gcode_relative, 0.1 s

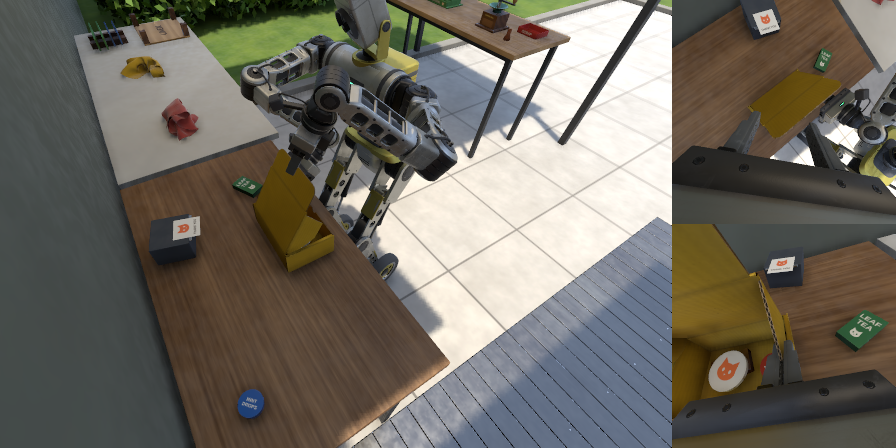R 435 50 121, 81 -13 -57, -16 -99 0, 2. L 482 225 362, 15 -39 -91, -86 -50 7, 64. Base. Camera 818 733 853, -43 -48 -77, -76 65 2

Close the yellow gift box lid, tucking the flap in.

T1 G91 G1 X0.0 Y0.0 Z0.0 A0.0 B0.0 C0.0 S0.0
T2 G91 G1 X3.1 Y-7.5 Z-7.9 A0.5 B1.0 C-4.1 S64.0
